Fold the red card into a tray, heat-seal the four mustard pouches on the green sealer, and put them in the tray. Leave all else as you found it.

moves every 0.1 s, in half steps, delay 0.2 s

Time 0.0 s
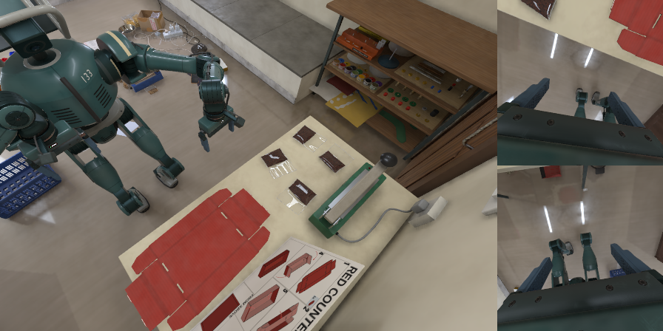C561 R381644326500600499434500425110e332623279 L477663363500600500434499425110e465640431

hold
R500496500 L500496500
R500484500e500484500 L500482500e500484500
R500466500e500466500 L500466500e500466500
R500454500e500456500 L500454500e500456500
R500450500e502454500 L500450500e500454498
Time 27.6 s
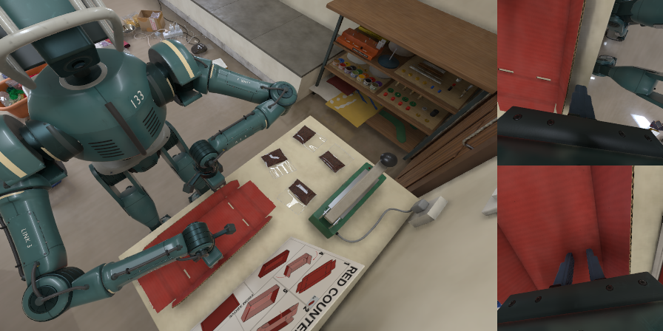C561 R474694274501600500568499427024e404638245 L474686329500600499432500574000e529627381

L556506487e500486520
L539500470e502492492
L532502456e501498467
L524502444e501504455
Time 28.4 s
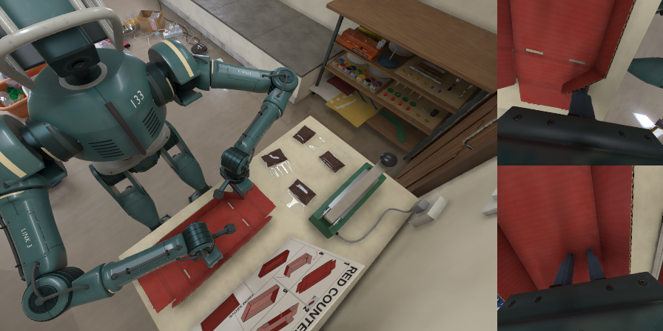C561 R474694274501600499568499427024e404638245 L493688322500600500432500574000e529624387

L459502471
L453502482
L450502495
L452500506
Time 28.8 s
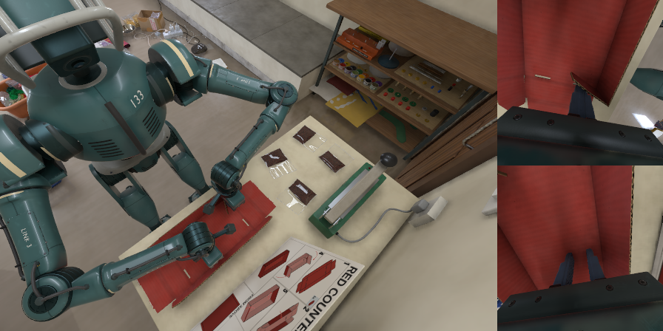C561 R474694274501600500568499427024e404638245 L486688312500600500432500574000e528625374

L470500508
hold
hold
L500502498
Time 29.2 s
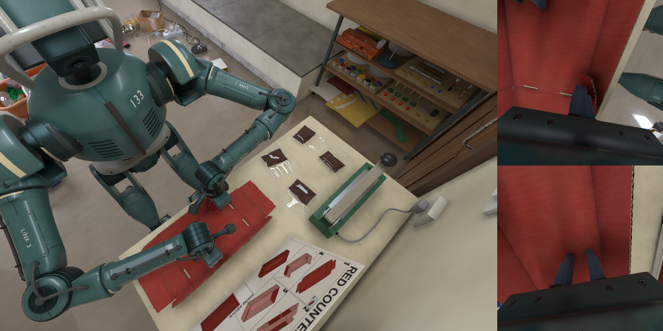C561 R474694274501600500568499427024e404638245 L477688313500600500432500574000e526627369

L507502497
L534502495
L564500497
L569500513
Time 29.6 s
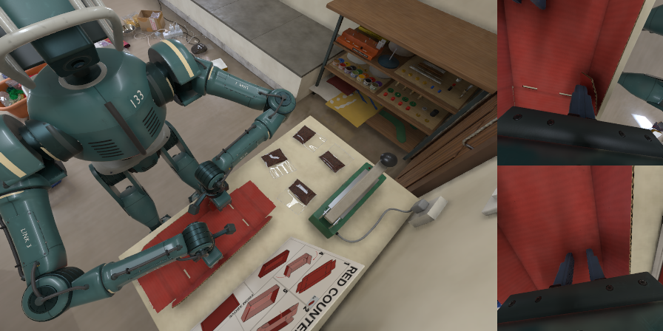C561 R474694274501600500568499427024e404638245 L477688313500600500432500574000e526627369

L564496528
L565474520
L573452501
L582454472
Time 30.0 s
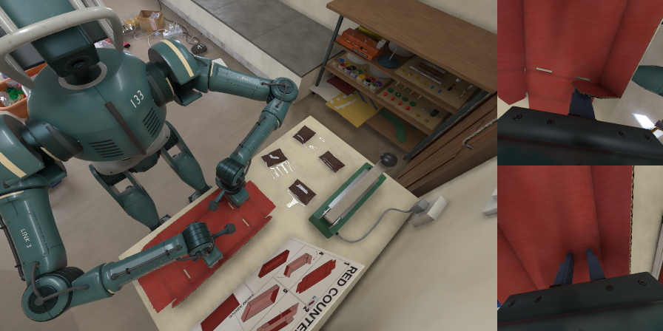C561 R474694274501600500568499427024e404638245 L491688315500600500432500574000e529625380

L583472446e501478478
L582484434
L581492429
L572510432
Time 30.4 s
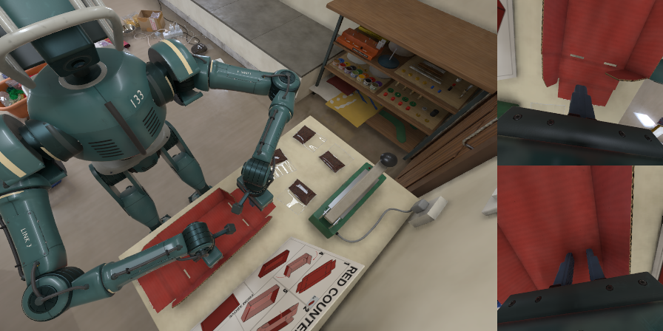C561 R474694274501600500568499427024e404638245 L510679308500600499432500574000e530620382

L560528437
L526548473500500498500
L494556509
L477538530
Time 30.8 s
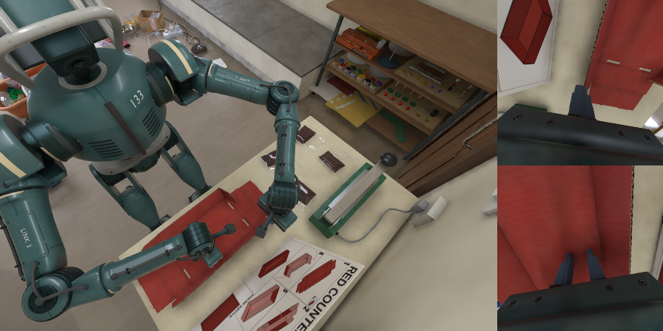C561 R474694274501600500568499427024e404638245 L524681295500600500432500574000e528620370

L468516534e506500528
L456506532
L447504528
L438502511
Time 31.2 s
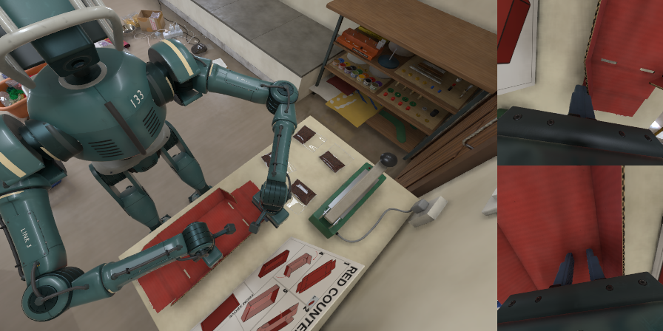C561 R474694274501600500568499427024e404638245 L518688301501600500432501574000e528623374

L434502494
L441502477
L454502468
L468500458
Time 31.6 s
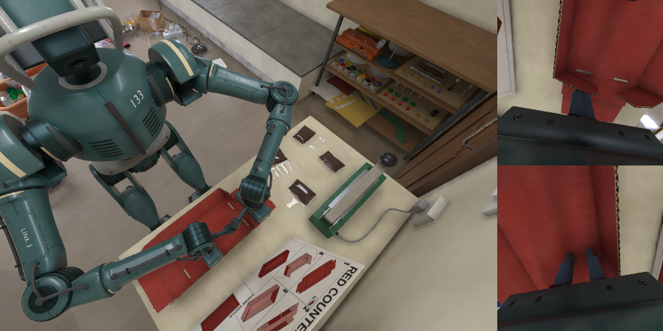C561 R474694274501600500568499427024e404638245 L505688302501600500432501574000e528624374

L479500453
L493500447e485496454
L505500450
L507500469
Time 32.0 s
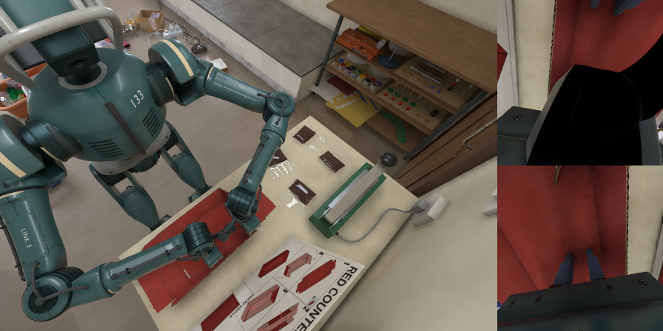C561 R474694274501600500568499427024e404638245 L499688295500600500432500574000e525625364

hold
hold
L502502498
hold
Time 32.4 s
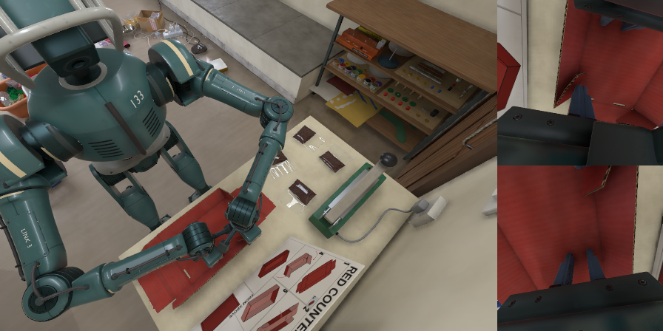C561 R474694274501600500568499427024e404638245 L499688288500600500432500574000e523625359

L502502511
L499502543
L507502565
L525502565
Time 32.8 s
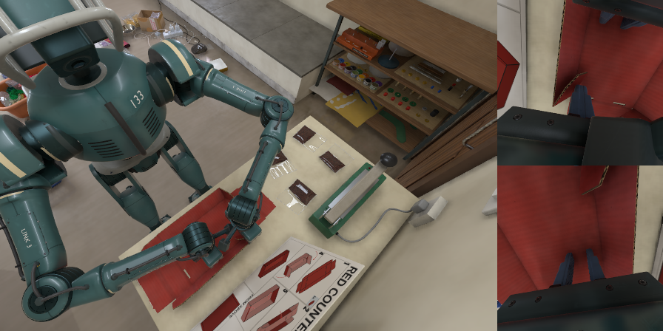C561 R474694274501600500568499427024e404638245 L500688289500600500432500574000e523625360

L534492552
L527472538
L510452529
L490446518e505470513
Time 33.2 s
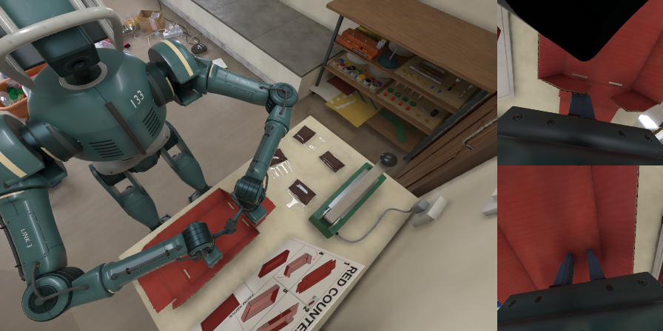C561 R474694274501600500568499427024e404638245 L504686303500600500432500574000e528624373

L479456510502500500540
L480476506502500500540
L481494504500500500540
L483502503500500500540
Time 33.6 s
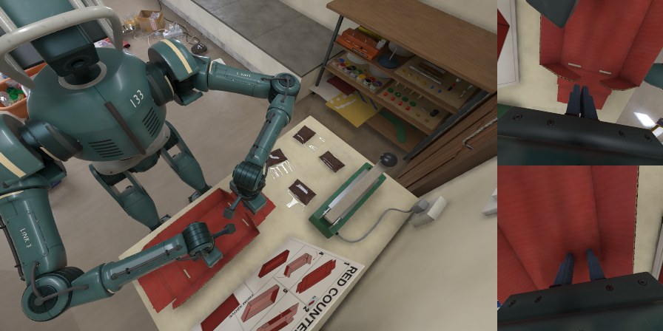C561 R474694274501600500568499427024e404638245 L503677307500600500432500574004e529619377

L483502503500500500540
L483502503500500502540
L487502503500500502540
L494502501500500500540
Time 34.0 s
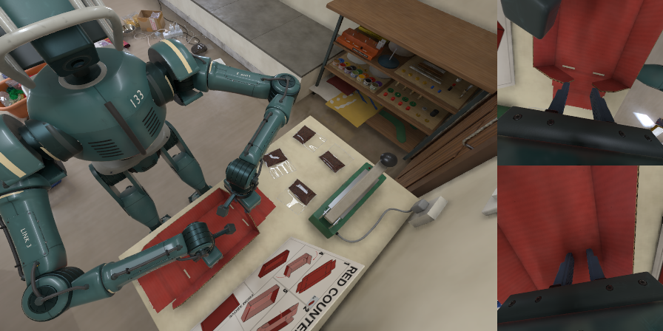C561 R474694274501600500568499427024e404638245 L498676308501600500432501574045e529619376

L498502500500500500540
hold
L502504498
L502510498
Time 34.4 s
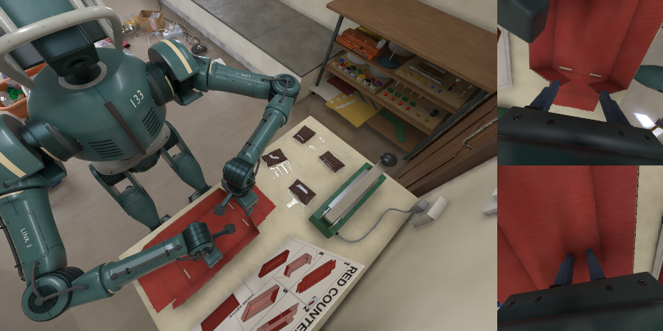C561 R474694274501600500568499427024e404638245 L497676308500600499432500574081e529619376

L500518498
L500520498
L500518500502500500489
L498518502
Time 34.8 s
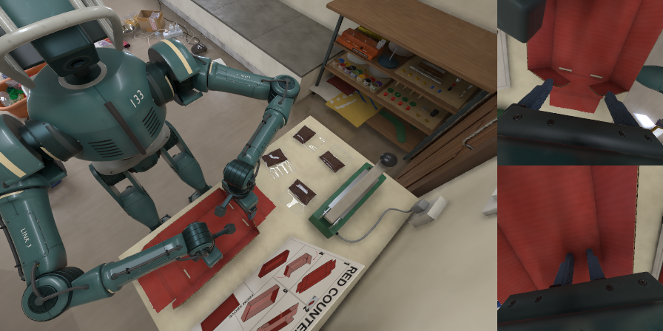C561 R474694274501600500568499427024e404638245 L497678308500600499432501574098e529620376

L498520502502500500479
L498520500
L498518500500500500486
L498520500500500500500
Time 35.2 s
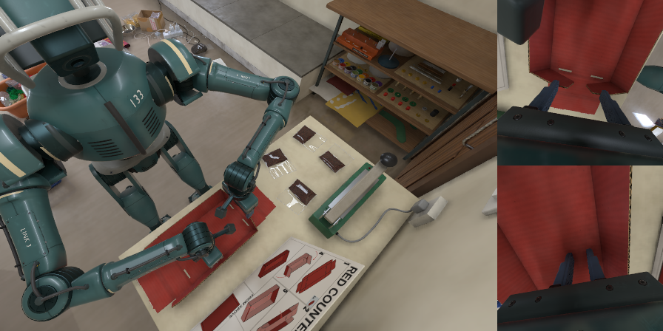C561 R474694274501600500568499427024e404638245 L497680308500600500432500574075e529621376

L498520500500500500486
L496522499
L498522500500500500487
L498524500
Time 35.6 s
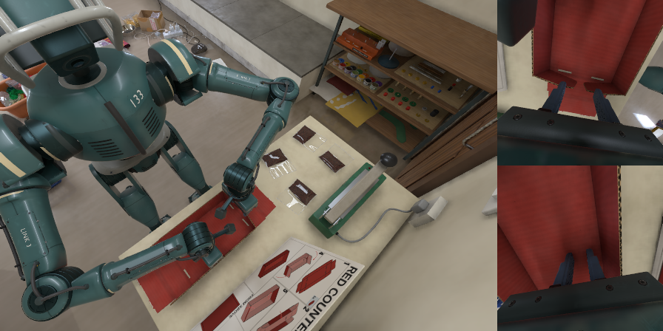C561 R474694274501600500568499427024e404638245 L497682308500600500432500574050e529622376

L498520500
hold
hold
R493492496
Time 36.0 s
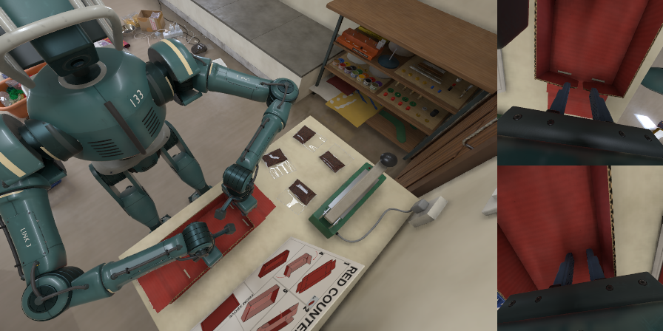C561 R474694274501600499568499427024e404638245 L496683307501600499432501574037e528623375

R488464489501506504475
R482440472500528500500
R471440461500552500500
R467450454500564500500
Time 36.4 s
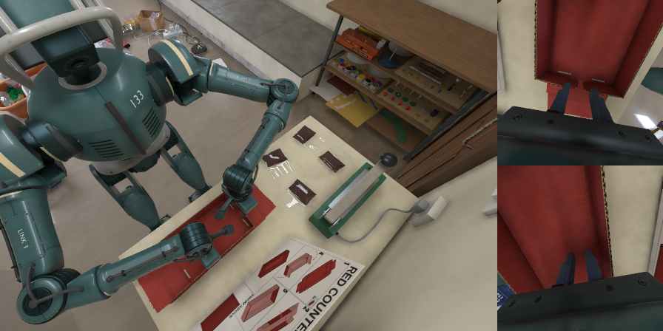C561 R472689272500600500565500424015e403637244 L496683307501600499432501574037e528623375

R469460453500564502500
R472472449500566502500e465484482
R477482446500566500500
R484490441500566500500
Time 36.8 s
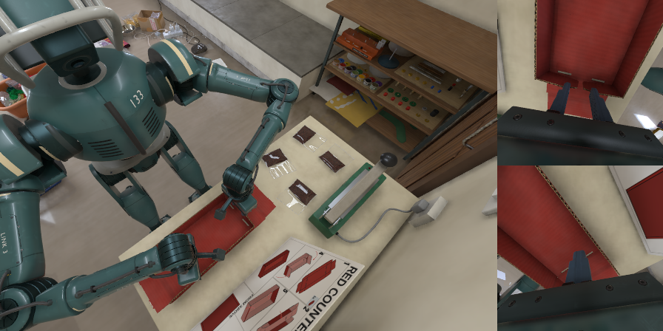C561 R465679263500600500524500403000e395633239 L496683307501600499432501573037e528623375

R489498438500566502500
R489502436500566502500
R489508436500566500500 L500518502
R493524445500564500500
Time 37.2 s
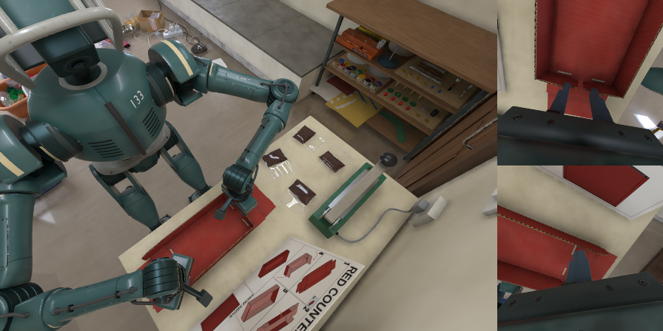C561 R462677250500600500474500403000e388632237 L496683307501600499432501573037e528623375

R493542458498562502500
R489548483498546502500
R485544505500528500500
R482526517500514500500e478508499
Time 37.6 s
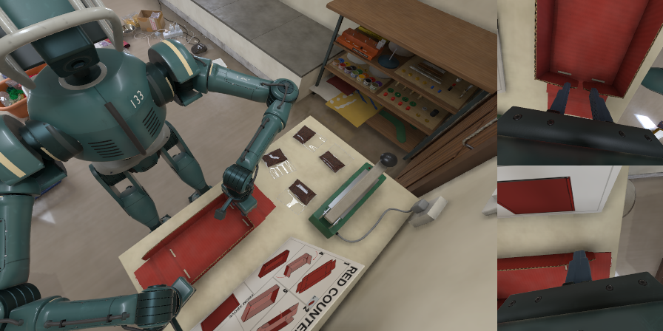C561 R460681240500600500436500423000e385634237 L496683307501600499432501574037e528623375

R478508524
R475502540
R477502552
R493502562
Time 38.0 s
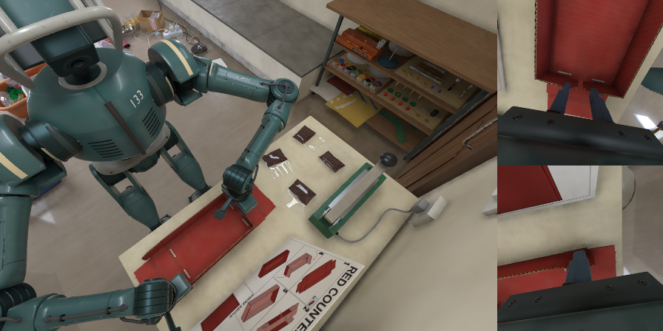C561 R455687244500600500426500432000e380636237 L496683307501600499432501574037e528623375

R512500566
R529502557
R536502542
R543502528
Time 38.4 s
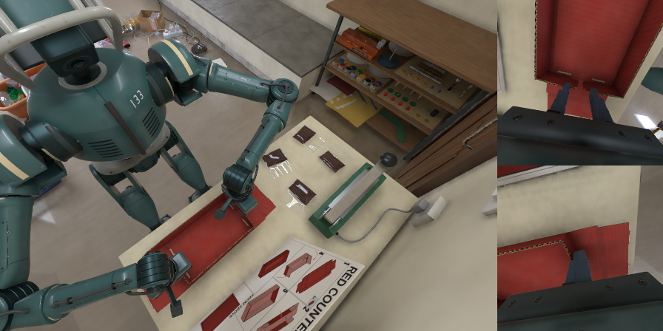C561 R455687257500600500427500432000e381639238 L496683307501600499432501574037e528623375

R550500517
R553500503
R551502492
R533502491
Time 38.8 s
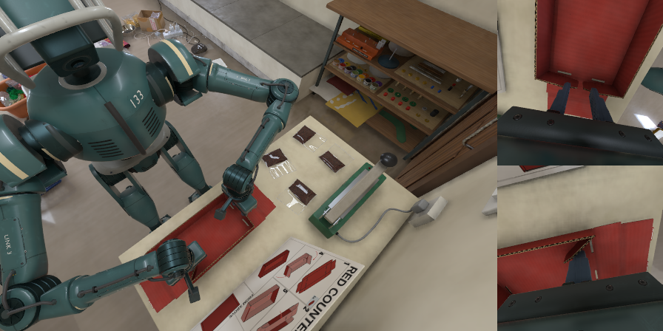C561 R464687263499600500427500432000e391640240 L496683307501600499432501574037e528623375

hold
hold
hold
R467500501e468496487
R436500503
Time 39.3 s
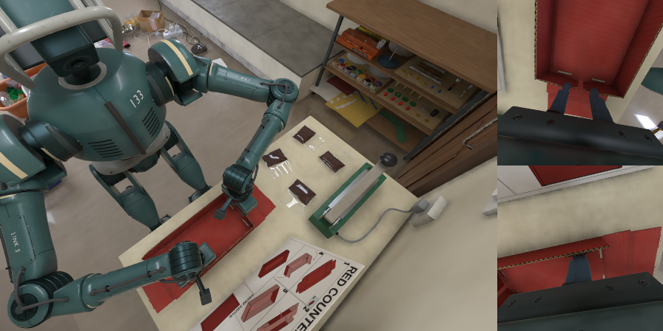C561 R469687262499600500427500432000e397640242 L496683307501600499432501573037e528623375

R429502487
R440498473
R438480476
R432462494
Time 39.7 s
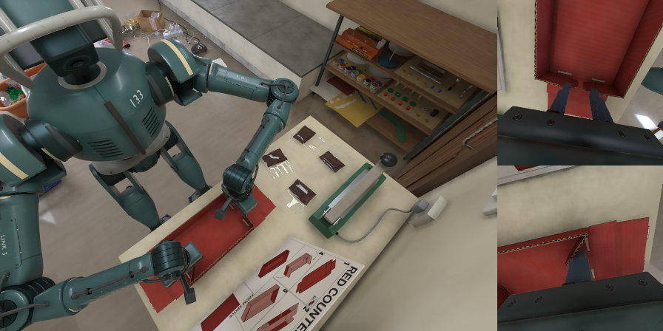C561 R459687261500600500427500432000e387639239 L496683307501600499432502574037e528623375

R428460519
R428470540
R429480552
R433490557
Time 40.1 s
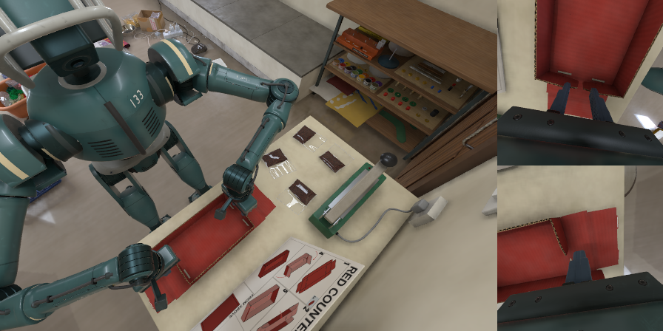C561 R444680260500600500427500432000e373636236 L496683307501600499432501574037e528623375

R438506558e467500501
R450524553
R477544522
R502552492
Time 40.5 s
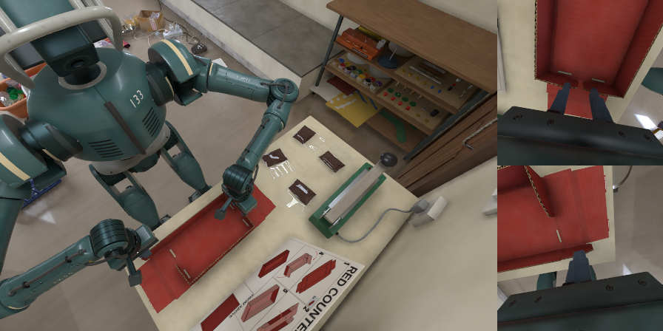C561 R429678272500600500427500432000e364636236 L496683307501600499432501574037e528623375

R519536478
R526514475
R539502471
R553500471
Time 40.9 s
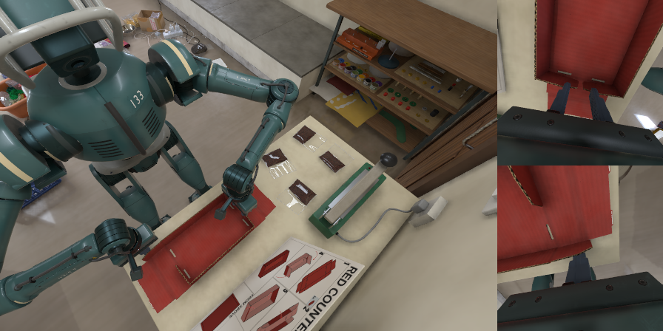C561 R428687273500600500427500432000e361639237 L496683307501600499432501574037e528623375

R565500485
R569500504
R561502521
R547502530
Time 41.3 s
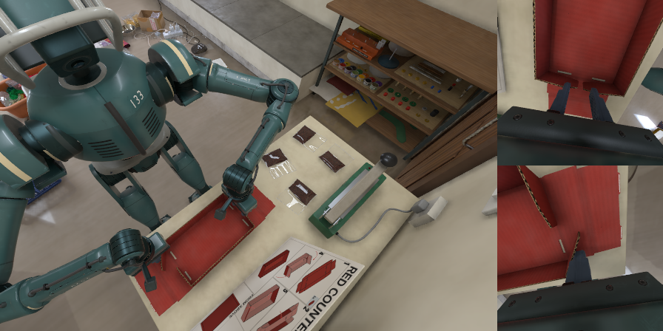C561 R438687268499600501427500432000e370640237 L496683307501600499432501573037e528623375

R533500538
R523500546
R508502551
R496502548e519504506
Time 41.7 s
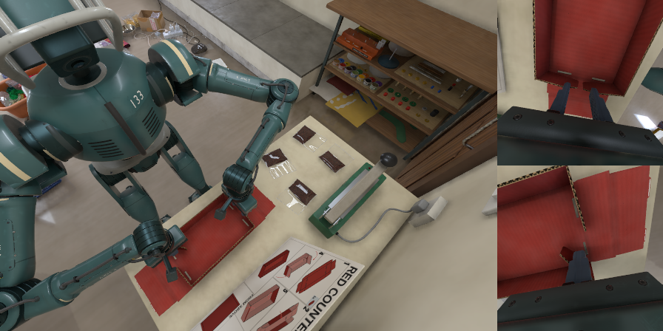C561 R449687274499600500427500432000e382642239 L496683307501600499432501573037e528623375

R496500530e510500502
hold
hold
hold
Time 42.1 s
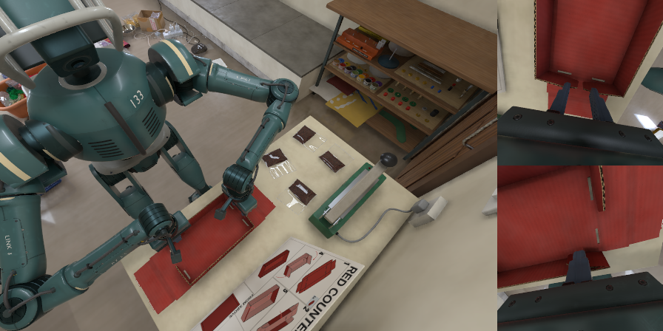C561 R449687283500600500427500432000e387644241 L496683307501600499432501574037e528623375

R501502467
R500502434
R483500429
R466498440
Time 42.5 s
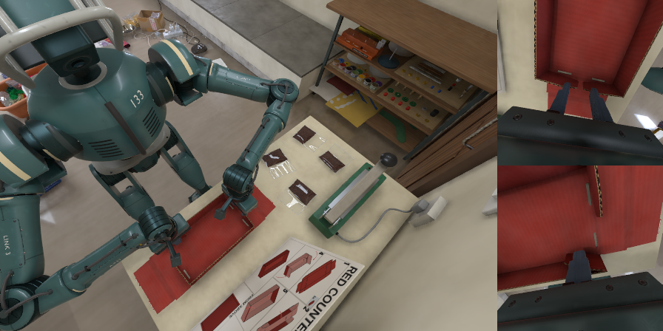C561 R449687279500600500427500432000e386643240 L496683307501600499432501574037e528623375

R459484434
R458468421
R458466417
R456476417
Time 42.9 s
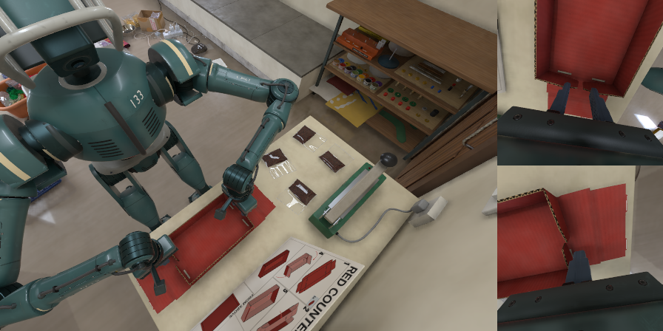C561 R442685264500600500427500432000e373639237 L496683307501600499432501574037e528623375

R454506429
R455536443
R460548457
R470540469
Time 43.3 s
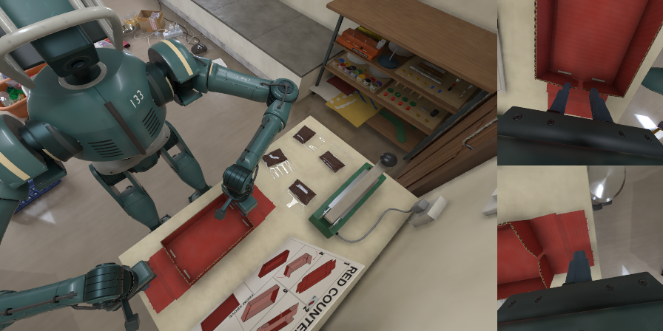C561 R432683248500600500427500432000e359634236 L496683307501600499432501574037e528623375

R485524483
hold
R500502500
hold
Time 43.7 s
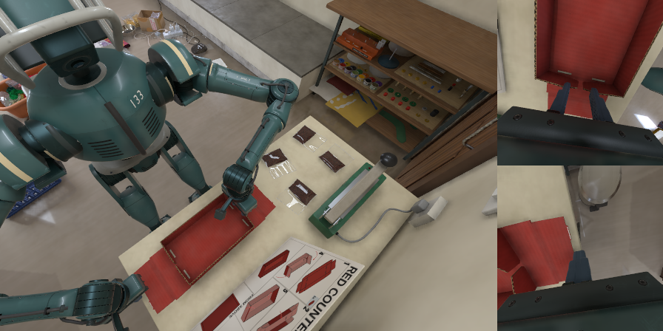C561 R427690242500600500427500432000e351634238 L496683307501600499432501574037e528623375

R500504500
R502518498
R500530498
R500528498
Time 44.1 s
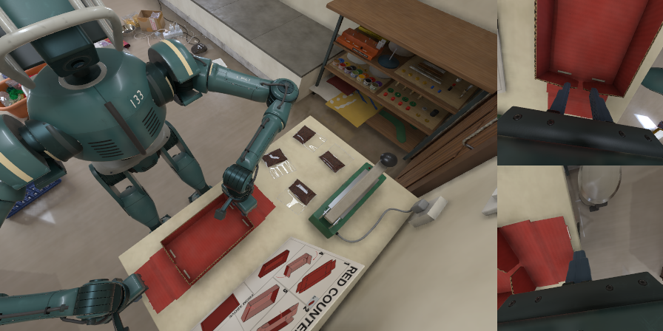C561 R426690242500600500427500432000e351634238 L496683307501600499432501574037e528623375

R500518500
R502508500
hold
hold
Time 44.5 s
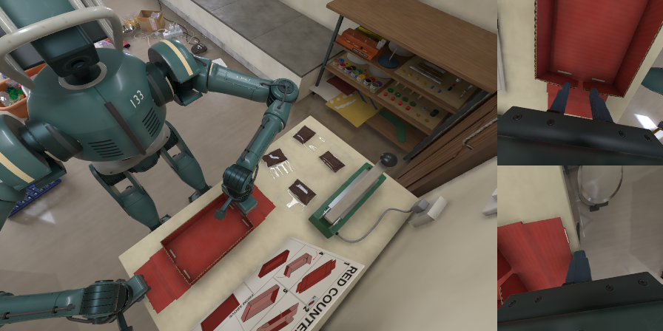C561 R426695242500600500427500432000e351636238 L496683307501600499432501574037e528623375

R502504498
R502506498
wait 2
R504502501
R507500504e505496497
R509500506e509494496
R509500506
hold
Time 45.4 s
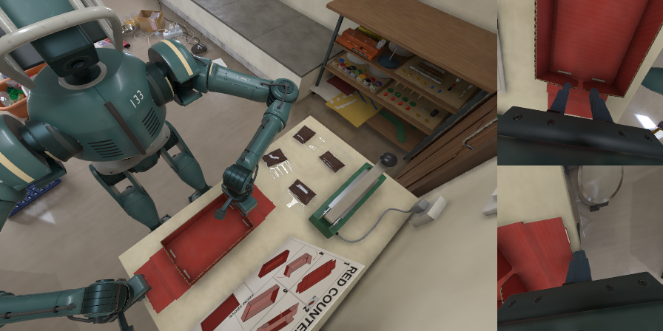C561 R427695242500600500427500432000e352636238 L496683307501600499432501574037e528623375

hold
R503496503
R503490503
R505480503
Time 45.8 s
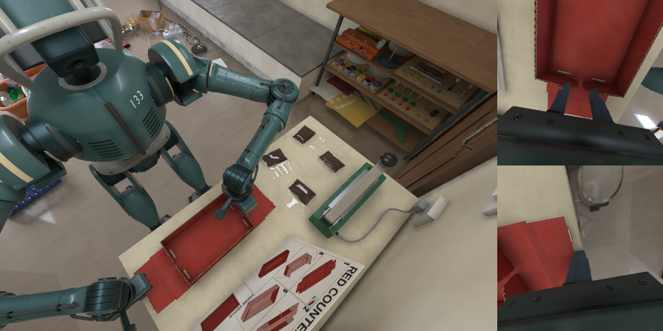C561 R427695243499600500427499432000e352635238 L496683307501600499432501574037e528623375

R507472504
R509464506
R512460509
R516456512
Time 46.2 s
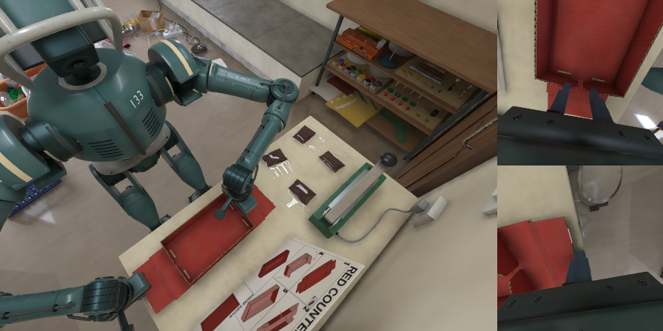C561 R427692243499600500427499432000e353634237 L496683307501600499432501574037e528623375

R519456514
R523460517
R522466519
R516478512
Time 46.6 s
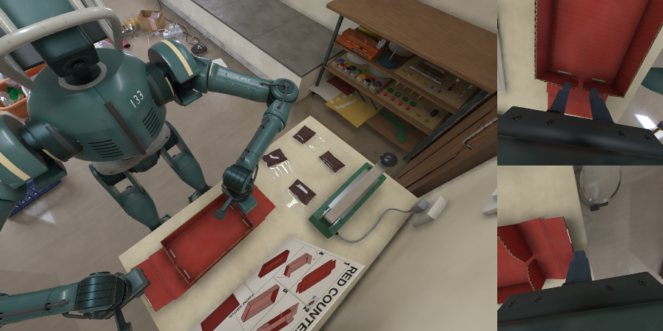C561 R429683245499600500426499432000e355632236 L496683307501600499432501573037e528623375

R505496503
R490524490
R478544479
R474554476
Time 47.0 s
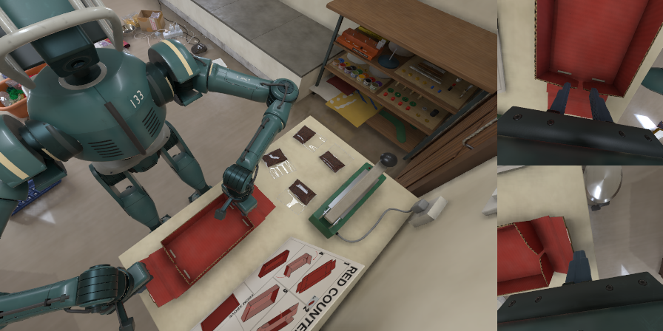C561 R432677248499600500427499432000e359632235 L496683307501600499432501573037e528623375

R478554479
R485554485
R493550492
R503532503
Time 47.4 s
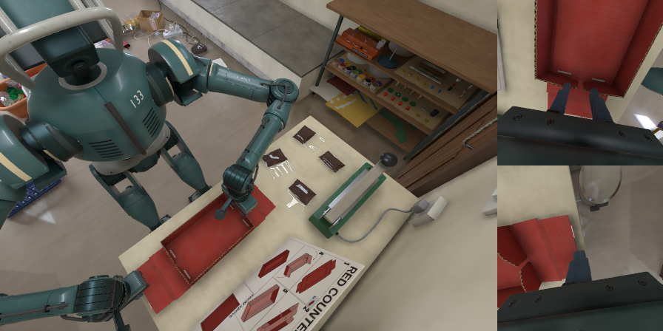C561 R428687243500600500427500432000e352634237 L497683307501600499432501573037e528623375

R510508508500500498500
R512480509503500495500
R514458511508500491500
R521446517513500486500
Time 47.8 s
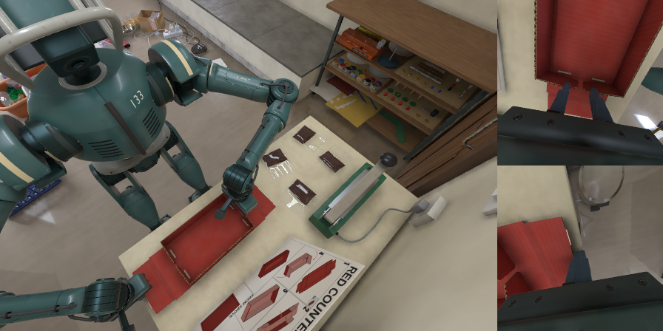C561 R427694243500600500427500432000e352636238 L497683307501600499432501573037e528623375

R529442525515500485500
R540442535515500485500e509488494
R550442543514498484515e526488491
R552454546511500486500
